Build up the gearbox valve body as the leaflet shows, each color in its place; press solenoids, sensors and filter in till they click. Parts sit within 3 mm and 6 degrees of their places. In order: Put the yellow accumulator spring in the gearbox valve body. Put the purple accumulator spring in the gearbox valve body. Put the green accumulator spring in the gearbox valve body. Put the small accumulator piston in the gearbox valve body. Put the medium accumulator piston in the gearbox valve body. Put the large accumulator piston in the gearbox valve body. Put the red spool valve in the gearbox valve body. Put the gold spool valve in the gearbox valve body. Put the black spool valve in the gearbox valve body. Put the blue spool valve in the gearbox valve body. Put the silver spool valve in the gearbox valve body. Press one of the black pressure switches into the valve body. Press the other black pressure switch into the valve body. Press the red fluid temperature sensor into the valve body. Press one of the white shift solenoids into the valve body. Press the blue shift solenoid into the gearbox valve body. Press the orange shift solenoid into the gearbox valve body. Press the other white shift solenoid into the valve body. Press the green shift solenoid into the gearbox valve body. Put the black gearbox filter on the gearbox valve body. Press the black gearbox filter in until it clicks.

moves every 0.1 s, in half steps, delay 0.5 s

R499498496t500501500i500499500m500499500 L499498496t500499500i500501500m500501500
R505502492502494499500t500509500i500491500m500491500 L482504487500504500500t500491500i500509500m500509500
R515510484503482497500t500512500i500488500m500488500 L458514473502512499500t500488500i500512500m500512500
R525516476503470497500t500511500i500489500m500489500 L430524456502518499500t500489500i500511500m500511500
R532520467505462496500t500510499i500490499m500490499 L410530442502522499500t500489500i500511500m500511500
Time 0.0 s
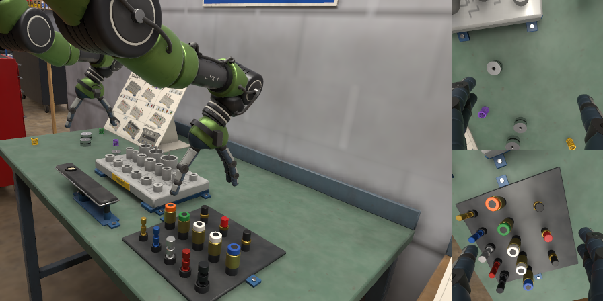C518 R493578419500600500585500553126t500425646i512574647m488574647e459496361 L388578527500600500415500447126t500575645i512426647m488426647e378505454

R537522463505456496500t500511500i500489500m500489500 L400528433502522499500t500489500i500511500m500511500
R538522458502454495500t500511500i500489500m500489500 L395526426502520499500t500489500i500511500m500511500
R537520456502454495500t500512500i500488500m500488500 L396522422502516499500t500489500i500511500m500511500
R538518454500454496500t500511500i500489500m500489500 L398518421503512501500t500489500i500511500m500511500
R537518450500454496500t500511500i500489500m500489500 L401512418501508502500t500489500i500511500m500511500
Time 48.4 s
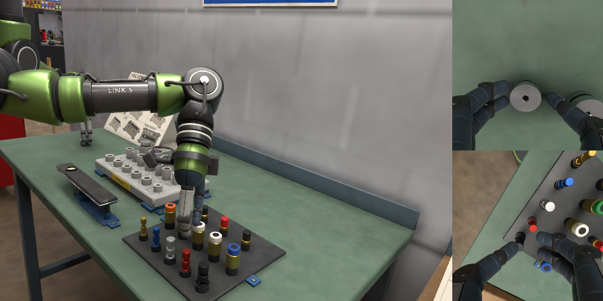C518 R487580379500600500508500600022t500480645i512519646m488519646e405523376 L367606564501600498451502587047t500532645i512469647m488469647e361524468

Lt500496500i500505500m500505500
Lt500496500i500505500m500505500
Lt500498499i500502499m500502499
Lt500493498i500505498m500506498
Lt500488496i500508497m500509497
L499496498t500487496i500509497m500510497
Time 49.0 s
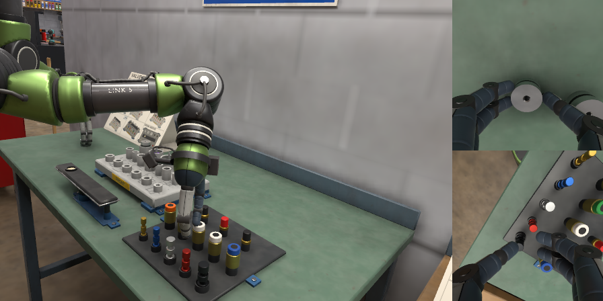C518 R487580379500600500508500600022t500480645i512519646m488519646e405523376 L367606564501600498451502587035t500527645i512475647m488475647e361524468

L506482493
L517464487500502500500i500510498m500510497
L544450469500504500500
L571446450503506501500
L591446434503508501500
L599448429502508499500
L602452425500508500500
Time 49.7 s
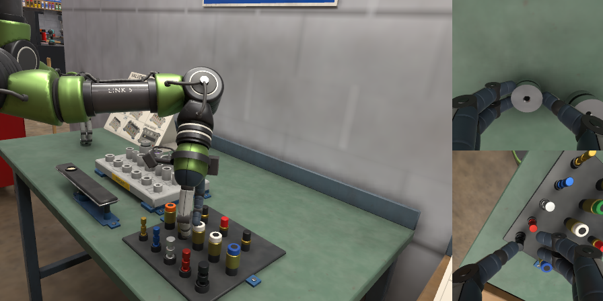C518 R487580379500600500508500600022t500480645i512519646m488519646e405523376 L367606564501600498451502587031t500525644i512477646m488477646e361524468

L604456425500508500500
L606456424499508498500
L606458424499508498500
L608462423497508499500
L609464425497508499500
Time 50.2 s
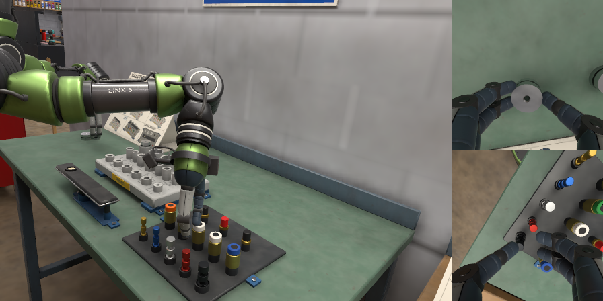C518 R487580379500600500508500600022t500480645i512519646m488519646e405523376 L382595553500600500455500589031t500525644i512477647m488477646e354522461

L611468424497508499500
L611470424497508499500
L612476422497508499500
L612482422497508497500
L611490424495508498500
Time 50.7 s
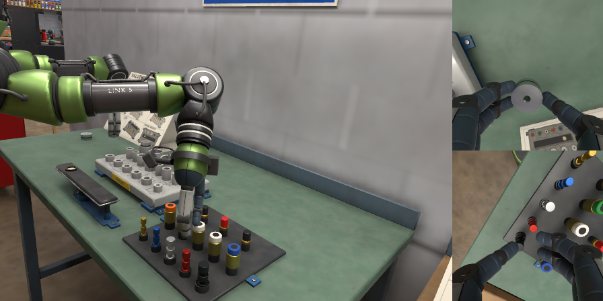C518 R487580379500600500508500600022t500480645i512519646m488519646e405523376 L405586537499600501461499592031t500525644i512477647m488477646e346522466

L606496428496508500500
L587504442497506499500
L564510455497506499500
L535510474
L515504488
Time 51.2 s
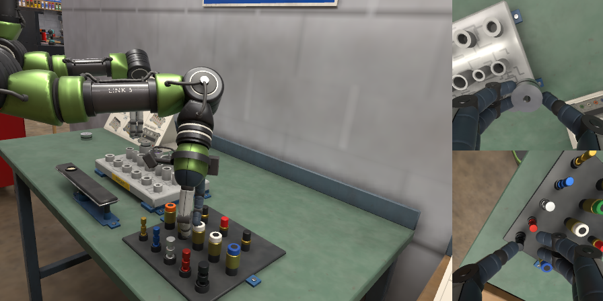C518 R488580379500600500508500600022t500480645i512519646m488519646e405523376 L429580521500600500466500594031t500525644i512477647m488477646e353524477

hold
hold
hold
hold
L500500500
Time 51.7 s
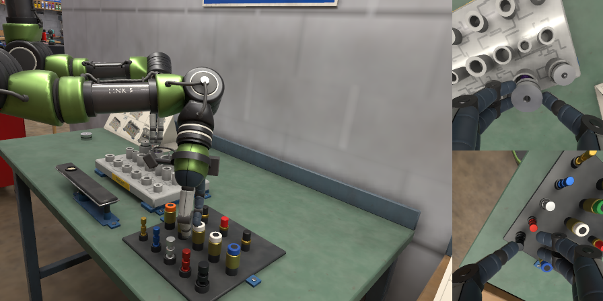C518 R488580379500600500508500600022t500480645i512519646m488519646e404523376 L447581509500600499471501596031t500525644i512477647m488477646e366524480

L501502502496500501500
L501506502
L501510502
L500512500
L499512498
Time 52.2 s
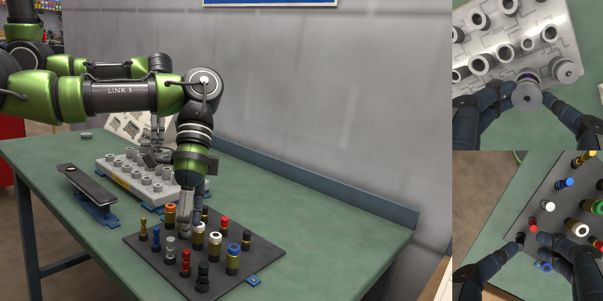C518 R487580379500600500508500600022t500480645i512519646m488519646e404523376 L447581509500600498471502596031t500525644i512477647m488477646e367524480

L497512499
L497512499
L497512499
L498512501
L498512501
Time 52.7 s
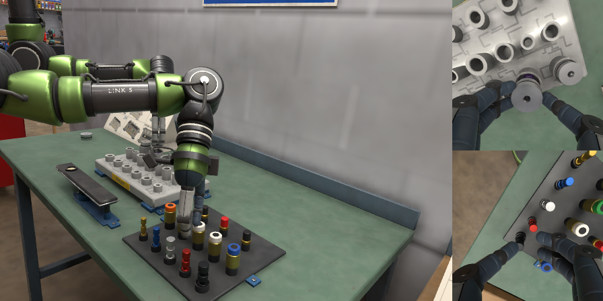C518 R487580379500600500508500600022t500480645i512519646m488519646e404523376 L448583509499600496471503596031t500525644i512477647m488477646e368524481

L498512501
L497512499
L499512498
L499510498
hold
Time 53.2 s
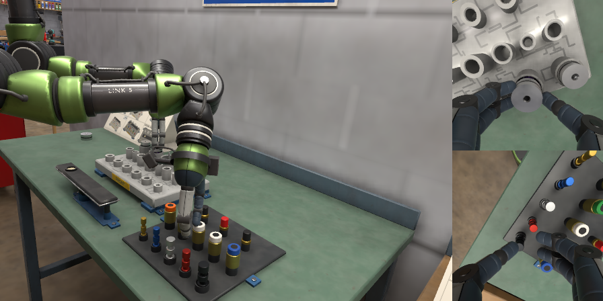C518 R487580379500600500508500600022t500480645i512519646m488519646e404523376 L448586509499600496471503596031t500525644i512477647m488477646e368524481

L498502501
hold
hold
Lt500494499i500505499m500505499
Lt500501500i500501500m500501500
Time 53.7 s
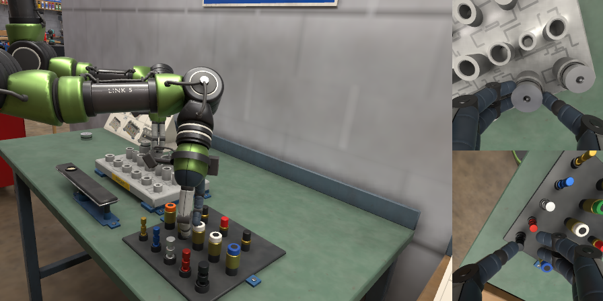C518 R487580379500600500508500600022t500480645i512519646m488519646e404523376 L448589509499600496471503596031t500525644i512477647m488477646e368524481

Lt500502500i500498500m500498500
Lt500503500i500497500m500497500
Lt500503500i500496500m500496500
Lt500505500i500493500m500493500
hold
Lt500503501i500496500m500496500
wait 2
L497488499
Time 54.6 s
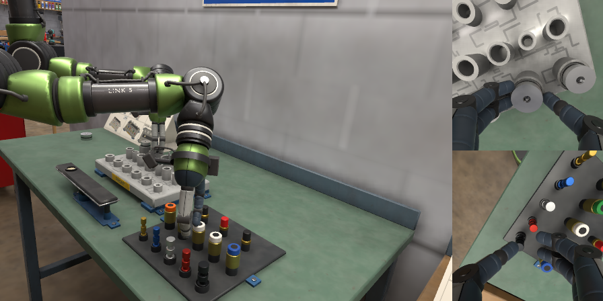C518 R488580379500600500508500600022t500480645i512519646m488519646e405523376 L448589509499600496471503596037t500528645i512474647m488474647e368524481

L496470501
L482458513
L459456533
L432468553t500503500i500497500m500497500
L411482570502500499500
L402496580
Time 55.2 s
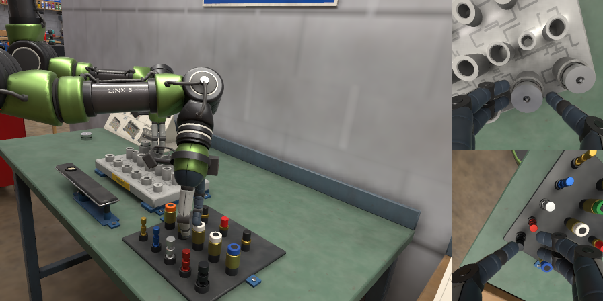C518 R487580379500600500508500600022t500480645i512519646m488519646e404523376 L448589509500600496471503596047t500533646i512469647m488469647e368524481

L397504584504500499500
L397512584
L397516584
L397520584
L397522585504498500500
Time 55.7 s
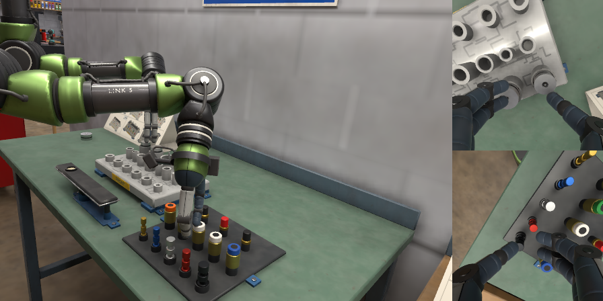C518 R488580379500600500508500600022t500480645i512519646m488519646e404523376 L439582517500600496471504596050t500534646i512467647m488467647e360524479

L397524585
L399526583
L399528583
L399528585
L398526587
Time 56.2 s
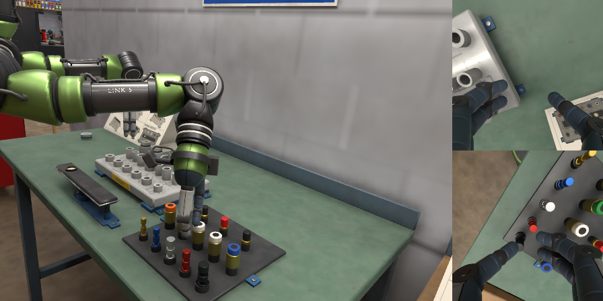C518 R487580379500600500508500600022t500480645i512519646m488519646e405523376 L417584535501600497471503596052t500535646i512466647m488466647e350523471

L397528585
L397528585500500500500
L397528585
L399528585
L402528581
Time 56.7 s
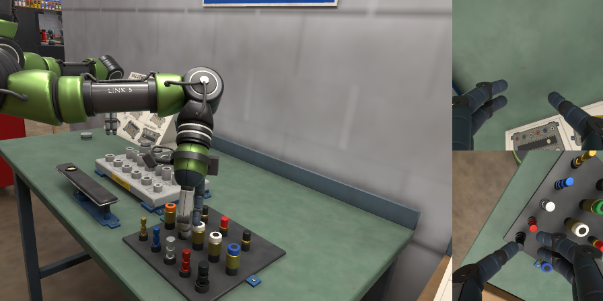C518 R487580379500600500508500600022t500480645i512519646m488519646e405523376 L395590554501600498471502596052t500535646i512466647m488466647e354523466

L413530571
L431530556
L456524536
L477512517
hold
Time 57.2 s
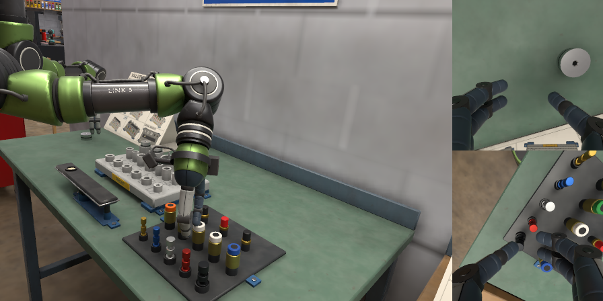C518 R487580379500600500508500600022t500480645i512519646m488519646e405523376 L373596572501600497470503595052t500535646i512466647m488466647e361524473

L497500499500500500500
hold
hold
L500508500
L501516502
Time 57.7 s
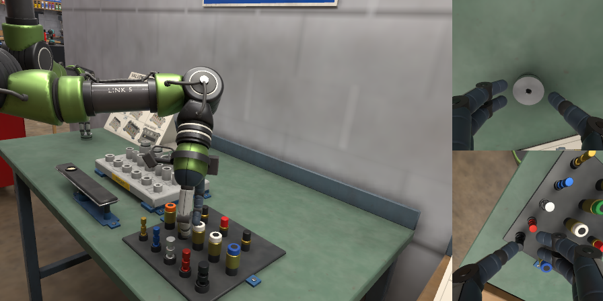C518 R487580379500600500508500600022t500480645i512519646m488519646e405523376 L360602583501600497470503595052t500535646i512466647m488466647e363524484

L501522502
L500522500
hold
hold
hold
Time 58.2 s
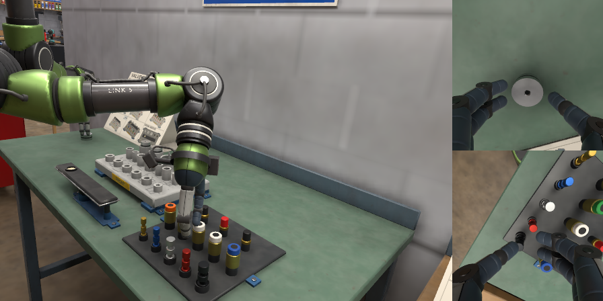C518 R487580379500600500508500600022t500480645i512519646m488519646e405523376 L360602583501600497470503595052t500535646i512466647m488466647e363524485

L499500498t500496500i500505500m500504500
Lt500495500m500505500
Lt500495500i500505500m500505500
Lt500495500i500506500m500505500
Lt500495500i500506500m500505500
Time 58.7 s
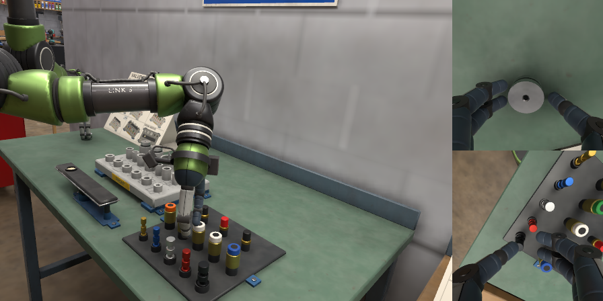C518 R487580379500600500508500600022t500480645i512519646m488519646e405523376 L360606584501600497471503596052t500535646i512466647m488466647e363524486

Lt500495500i500506500m500505500
Lt500499500i500500499m500502500
Lt500494498i500505498m500503499
Lt500489497i500509498m500507498
Lt500485495i500512497m500510497
L499496498
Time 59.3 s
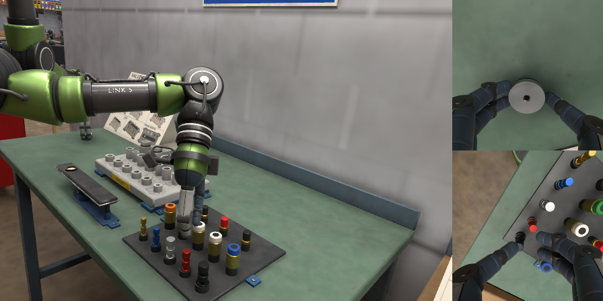C518 R487580379500600500508500600022t500480645i512519646m488519646e405523376 L360606584501600497470503595040t500529646i512472647m488472647e363524486

L504482492t500487496i500512497m500510497
L515468484
L539456462503500501500
L564452442503502501500
L582452422
L593454416500504500500
L596458413
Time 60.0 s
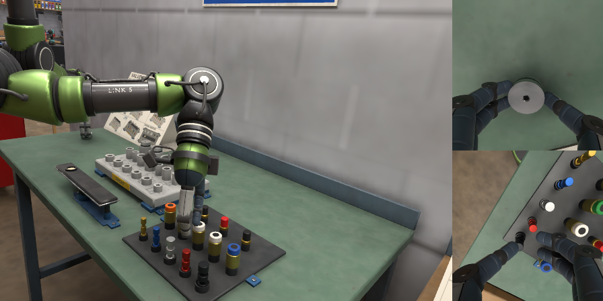C518 R487580379500600500508500600022t500480645i512519646m488519646e405523376 L361605583501600497470503595037t500527645i512473647m488473646e363524486

L597462412500504500500
L597462412
L597464412
L597464412499502498500
L597466412499504498500
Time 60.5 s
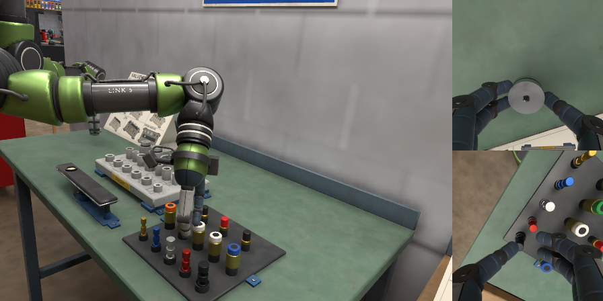C518 R487580379500600500508500600022t500480645i512519646m488519646e405523376 L376595570500600499472501596037t500527645i512473647m488473646e361524473

L597466412
L599468412499504498500
L599470412
L601474411497502499500
L602476413497502499500
